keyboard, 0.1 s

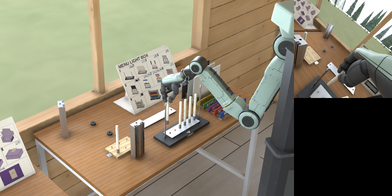R 103 1114 1825, -9 100 3, -85 -9 53, 2, tips 19 44 148, 31 65 150, 8 65 149, -14 51 67. Base. Camera 1344, 0 52 85, 100 1 0

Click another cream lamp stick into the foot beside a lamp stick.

> d13 f6 s1 x2
